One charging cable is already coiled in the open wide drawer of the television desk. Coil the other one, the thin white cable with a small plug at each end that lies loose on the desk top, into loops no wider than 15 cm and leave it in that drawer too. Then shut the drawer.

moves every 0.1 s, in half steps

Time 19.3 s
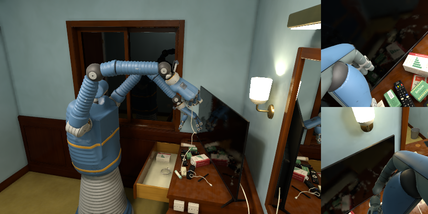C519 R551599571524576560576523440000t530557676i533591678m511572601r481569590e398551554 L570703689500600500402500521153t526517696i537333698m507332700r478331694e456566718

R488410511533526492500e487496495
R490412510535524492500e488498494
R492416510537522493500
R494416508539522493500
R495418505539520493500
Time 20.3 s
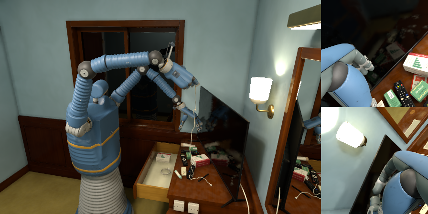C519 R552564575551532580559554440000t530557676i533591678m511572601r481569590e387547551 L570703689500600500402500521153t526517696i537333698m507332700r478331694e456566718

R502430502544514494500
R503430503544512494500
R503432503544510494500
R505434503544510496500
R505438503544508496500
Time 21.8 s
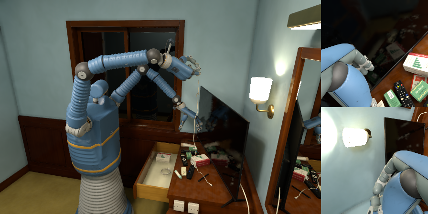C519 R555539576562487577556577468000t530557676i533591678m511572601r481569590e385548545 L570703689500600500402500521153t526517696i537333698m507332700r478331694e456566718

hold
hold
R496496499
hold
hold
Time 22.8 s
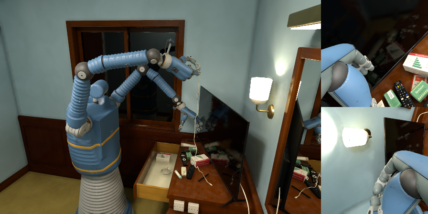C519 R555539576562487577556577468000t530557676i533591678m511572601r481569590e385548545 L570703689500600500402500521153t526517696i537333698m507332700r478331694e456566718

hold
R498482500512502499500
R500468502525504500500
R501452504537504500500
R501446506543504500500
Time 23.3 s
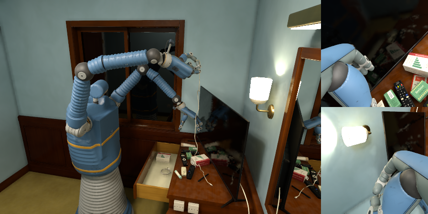C519 R556533577564475573555581480000t530557676i533591678m511572601r481569590e385548544 L570703689500600500402500521153t526517696i537333698m507332700r478331694e456566718

R501442506545504500500
R501444506545502500500
R499442506545500500500
R501442506545500500500
R499440506545500500500
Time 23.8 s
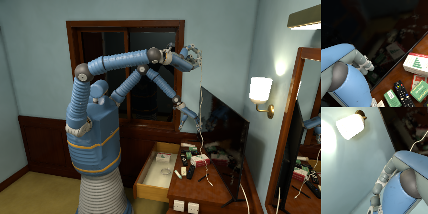C519 R557520577565454561554584505000t530557676i533591678m511572601r481569590e386550542 L570703689500600500402500521153t526517696i537333698m507332700r478331694e456566718

R499440506545498500500
R497438507545498500500
R497440505546496502500
R495440505546496502500
R495440505544494502500
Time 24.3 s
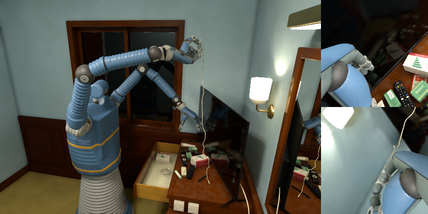C519 R558505578565436540552577538000t530557676i533591678m511572601r481569590e388551539 L570703689500600500402500521153t526517696i537333698m507332700r478331694e456566718

R493438506544494502500
R493436506544494502500
R489436507544492502500
R487438507544490502500
R481438508544488502500
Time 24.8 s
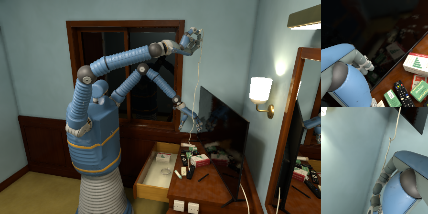C519 R557492578566428522547563562000t530557676i533591678m511572601r481569590e390552539 L570703689500600500402500521153t526517696i537333698m507332700r478331694e456566718

R478440511542486503500
R469444515542484505500
R461448519540482505500
R454452523538480506500
R451458528538478506500
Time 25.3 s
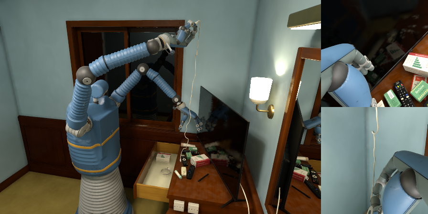C519 R551480581568427506536541584000t530557676i533591678m511572601r481569590e389553537 L570703689500600500402500521153t526517696i537333698m507332700r478331694e456566718

R449466530537476508500
R447472531535476510500
R445478529533474511500
R444482531533472511500
R441484530531472511500
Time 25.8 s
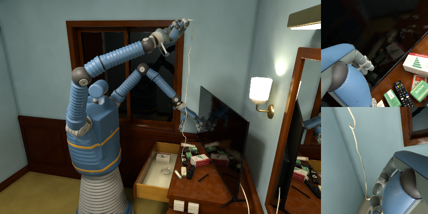C519 R539475588574433499514514598000t530557676i533591678m511572601r481569590e385553531 L570703689500600500402500521153t526517696i537333698m507332700r478331694e456566718

R442486532532470513500
R439488530530470514500
R438492533530470514500
R438494533528470514500
R438496535528468514500
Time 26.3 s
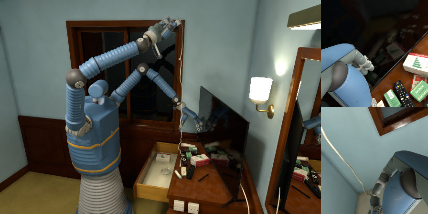C519 R527474595582443502492491599000t530557676i533591678m511572601r481569590e380555525 L570703689500600500402500521153t526517696i537333698m507332700r478331694e456566718

R436496535528468514500e502516471
R435498538526468517500e512526462
R431498540526468517500
R427500541524466517500
R422502547524464515500e514528462
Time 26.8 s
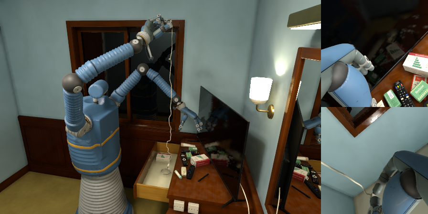C519 R513475604587453512471468590000t530557676i533591678m511572601r481569590e378560516 L570703689500600500402500521153t526517696i537333698m507332700r478331694e456567718

R417508550522464515500e515532460
R412520555519464518500e511534458
R408534556515466519500e513540456
R408554554511466520500e508542453
R415566550508470519500
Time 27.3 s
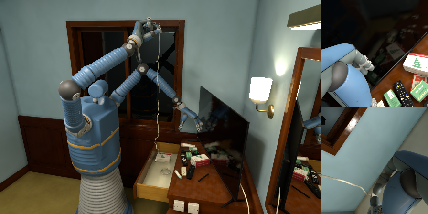C519 R494482617589464528456451575000t530557676i533591678m511572601r481569590e378567506 L570703689500600500402500521153t526517696i537333698m507332700r478331694e456567718

R442552534505480513500
R471528519
hold
hold
R498500502498498500500
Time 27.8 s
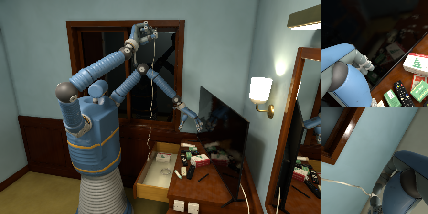C519 R489488620588467533453448571000t530557676i533591678m511572601r481569590e375569503 L570703689500600500402500521153t526517696i537333698m507332700r478331694e456567718

hold
hold
hold
hold
hold
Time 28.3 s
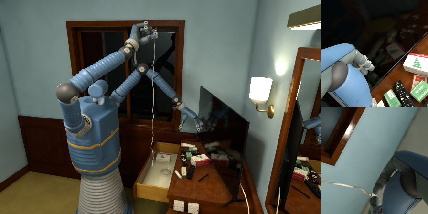C519 R489488620588467534453448571000t530557676i533591678m511572601r481569590e376570502 L570703689500600500402500521153t526517696i537333698m507332700r478331694e456567718

R495500503
hold
R495498503
hold
hold
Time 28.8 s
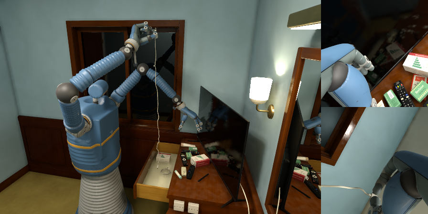C519 R489488620588467534453448571000t530557676i533591678m511572601r481569590e376570502 L570703689500600500402500521153t526517696i537333698m507332700r478331694e456567718

hold
hold
hold
hold
hold
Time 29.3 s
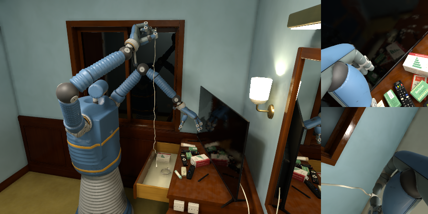C519 R489488620588467534453448571000t530557676i533591678m511572601r481569590e376570502 L570703689500600500402500521153t526517696i537333698m507332700r478331694e456567718

hold
hold
hold
hold
hold
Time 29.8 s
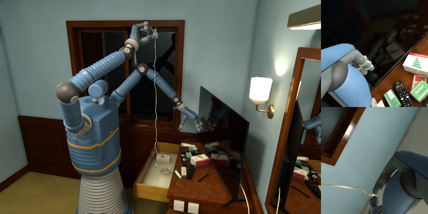C519 R489488620588467534453448571000t530557676i533591678m511572601r481569590e376570502 L570703689500600500402500521153t526517696i537333698m507332700r478331694e456567718

hold
hold
hold
hold
hold
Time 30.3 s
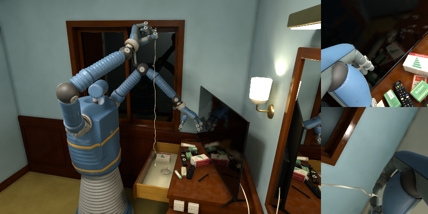C519 R489488620588467534453448571000t530557676i533591678m511572601r481569590e376570502 L570703689500600500402500521153t526517696i537333698m507332700r478331694e456567718

hold
hold
hold
hold
hold
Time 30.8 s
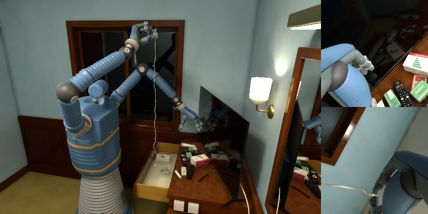C519 R489488620588467534453448571000t530557676i533591678m511572601r481569590e376570502 L570703689500600500402500521153t526517696i537333698m507332700r478331694e456567718

hold
hold
hold
hold
hold
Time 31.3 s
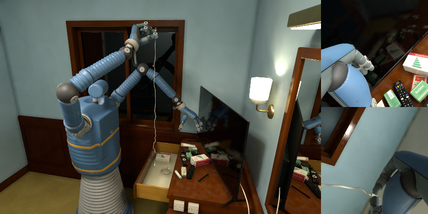C519 R489488620588467534453448571000t530557676i533591678m511572601r481569590e376570502 L570703689500600500402500521153t526517696i537333698m507332700r478331694e456567718

hold
hold
hold
hold
hold
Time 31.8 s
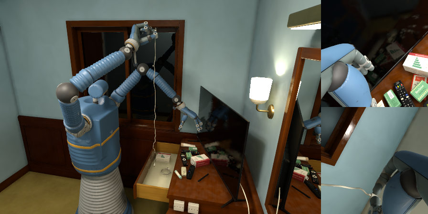C519 R489488620588467534453448571000t530557676i533591678m511572601r481569590e376570502 L570703689500600500402500521153t526517696i537333698m507332700r478331694e456567718

hold
hold
hold
hold
hold
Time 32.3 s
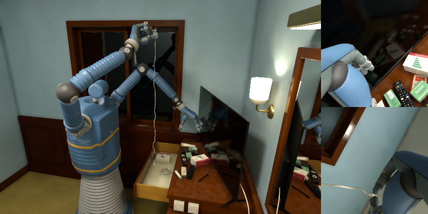C519 R489488620588467534453448571000t530557676i533591678m511572601r481569590e376570502 L570703689500600500402500521153t526517696i537333698m507332700r478331694e456567718

hold
hold
hold
hold
R485530507503494505500e516522482
R474564512505488511500e513536468
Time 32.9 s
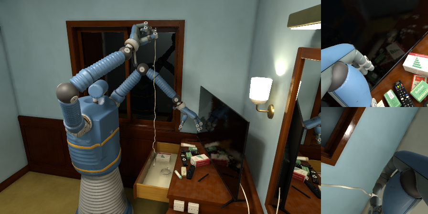C519 R488489621588468535453448571000t530557676i533591678m511572601r481569590e376570502 L570703689500600500402500521153t526517696i537333698m507332700r478331694e456567718

R470596511506484517500e509546457
R472606504504484519500
R478614503503484522500
R481616504503486520500
R483614506503486520500
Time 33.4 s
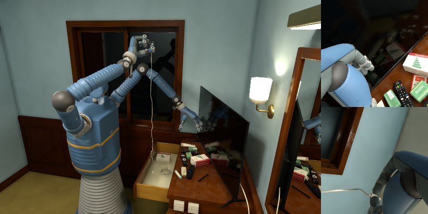C519 R483513622587478543453438563000t530557676i533591678m511572601r481569590e374579492 L570703689500600500402500521153t526517696i537333698m507332700r478331694e456567718

R484612504503486522500
R485606487506486527500
R480600468509486531500
R471588443513490528500
R461578427516492523500
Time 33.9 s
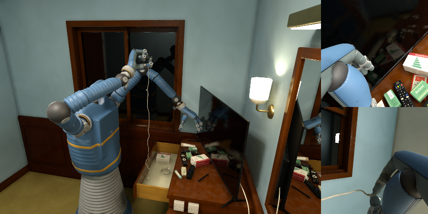C519 R480537617586491551460426554000t530557676i533591678m511572601r481569590e370592482 L570703689500600500402500521153t526517696i537333698m507332700r478331694e456567718

R454566416516496517500
R451560413516496515500
R451556411515498513500
R453556410517498512500
R458562413520500514500
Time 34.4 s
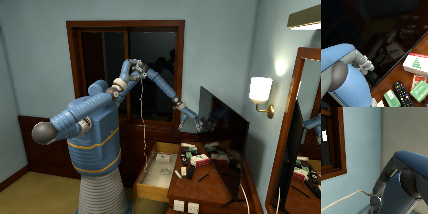C519 R470551597585493552468415541000t530557676i533591678m511572601r481569590e356614470 L570703689500600500402500521153t526517696i537333698m507332700r478331694e456567718

R464566416520500516500
R479572419521502518500
R496574419521504518500
R519572422519506518500
R539570428515506519500
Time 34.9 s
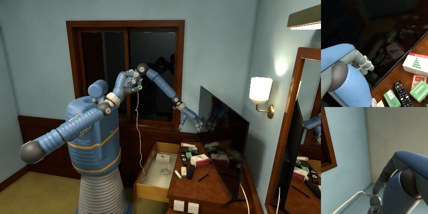C519 R466566579587494549478407528000t530557676i533591678m511572601r481569590e341636465 L570703689500600500402500521153t526517696i537333698m507332700r478331694e456567718

R559568435511506520500
R571566445507506521500
R580564457503508522500
R586562472501508522500
R590562488495508522500
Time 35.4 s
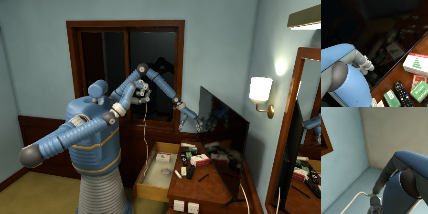C519 R481582565589503546493403521000t530557676i533591678m511572601r481569590e342639465 L570703689500600500402500521153t526517696i537333698m507332700r478331694e456567718

R593562501490508521500
R596560515486506518500
R595558528483506516500
R591554541481504515500
R588554552478502513500
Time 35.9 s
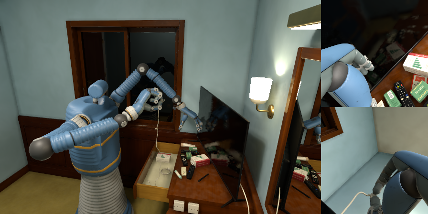C519 R502597567589519542507405529000t530557676i533591678m511572601r481569590e356629466 L570703689500600500402500521153t526517696i537333698m507332700r478331694e456567718

R580554562476500512500
R576554571474498510500
R567552579473496506500
R561552587472494502500
R551554595469494501500
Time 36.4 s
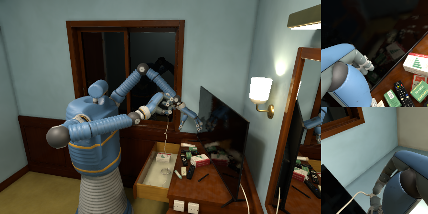C519 R521612582586535538513414549000t530557676i533591678m511572601r481569590e375616472 L570703689500600500402500521153t526517696i537333698m507332700r478331694e456566717

R540550593471492498500
R522532569
R508514535
R498498511498500498500
hold
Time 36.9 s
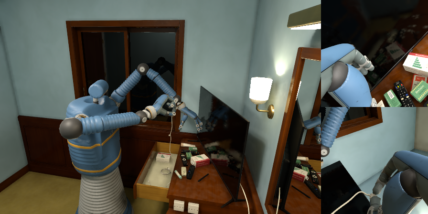C519 R527620594585539537511420560000t530557676i533591678m511572601r481569590e386609478 L570703689500600500402500521153t526517696i537333698m507332700r478331694e456566718

hold
hold
hold
R497496505
R497496505
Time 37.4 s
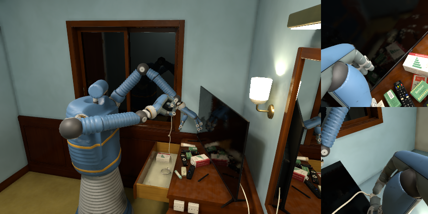C519 R527620594584539537511421560000t530557676i533591678m511572601r481569590e386609478 L570703689500600500402500521153t526517696i537333698m507332700r478331694e456566718

R497496505
R497496505
hold
hold
hold
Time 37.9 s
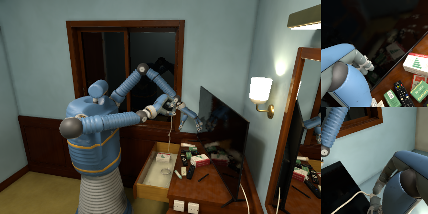C519 R527620595584539537511421560000t530557676i533591678m511572601r481569590e386608478 L570703689500600500402500521153t526517696i537333698m507332700r478331694e456566718

hold
hold
hold
hold
hold
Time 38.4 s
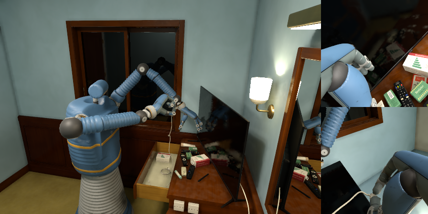C519 R527620595585539537511421560000t530557676i533591678m511572601r481569590e386608478 L570703689500600500402500521153t526517696i537333698m507332700r478331694e456566718

hold
hold
hold
R503516532494496499500
R508534564489492496500
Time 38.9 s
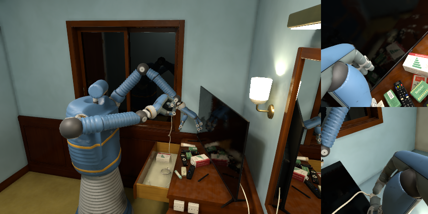C519 R528620595584539537510421561000t530557676i533591678m511572601r481569590e387608479 L570703689500600500402500521153t526517696i537333698m507332700r478331694e456566718

R509554592485488495500
R504560600484486493500
R490562599484482491500
R475562596485478489500
R461564589485476487500e564538518
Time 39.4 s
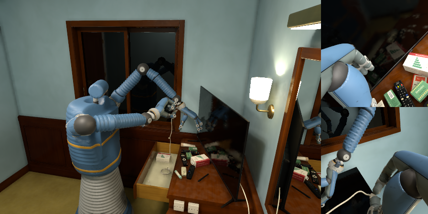C519 R528634616582540542499429571000t530557676i533591678m511572601r481569590e402608486 L570703689500600500402500521153t526517696i537333698m507332700r478331694e456566718

R449566581485474487500
R437568574485472487500
R428570564484472485500
R419570549484470485500
R412570537484468483500
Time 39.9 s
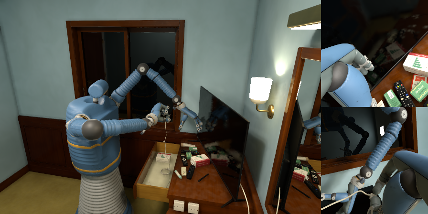C519 R515649632577536552476440576000t530557676i533591678m511572601r481569590e409615487 L570703689500600500402500521153t526517696i537333698m507332700r478331694e456566718

R404570522484466483500
R403570508483464481500
R404566491481464482500
R407564478479464482500e489438523
R410562467479464482500e491422533
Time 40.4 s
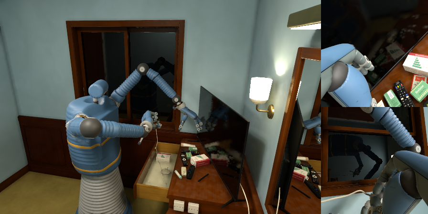C519 R493664634567531567448455573000t530557676i533591678m511572601r481569590e406610487 L570703689500600500402500521153t526517696i537333698m507332700r478331694e456566718

R417558461477464481500e497408548
R426556455475464481500e501416547
R433554450474464483500e506420552
R440552446472466486500e511422559
R446550445472466486500e516428560
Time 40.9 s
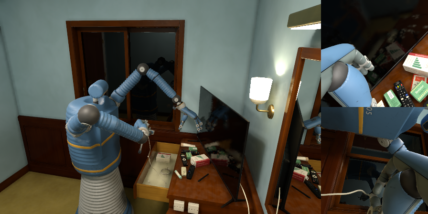C519 R476677624553532579424476561000t530557676i533591678m511572601r481569590e404595494 L570703689500600500402500521153t526517696i537333698m507332700r478331694e456566718

R456548444470466486500e523426573
R464546443470466486500e528434578
R472546441468466487500e532444575
R480546439467466489500e532458567
R490544439465468490500
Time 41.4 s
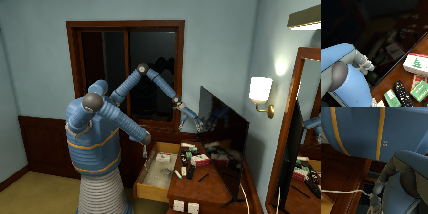C519 R468689611536543583409497542000t530557676i533591678m511572601r481569590e407582507 L570703689500600500402500521153t526517696i537333698m507332700r478331694e456566718

R498546439465470492500
R507544439463470492500
R511546442463470492500
R520544444463470490500
R525546447463472492500
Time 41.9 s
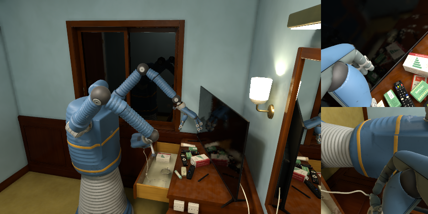C519 R468701597521561576402511517000t530557676i533591678m511572601r481569590e414577521 L570703689500600500402500521153t526517696i537333698m507332700r478331694e456566718

R531546448463472492500
R536548453463472492500e564506582
R542550458463472492500e566514583
R546552461463472492500e567520587
R552554466463470490500e569526595
